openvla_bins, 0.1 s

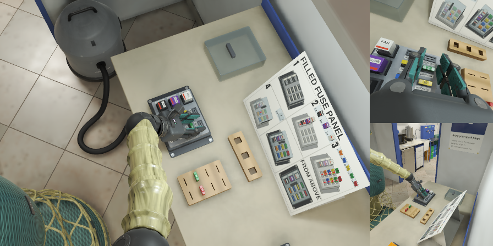R 29 6 1299, 66 -3 75, 39 87 -31, 36. Camera 1297, 2 -34 -94

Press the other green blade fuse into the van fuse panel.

128 128 119 128 128 128 82
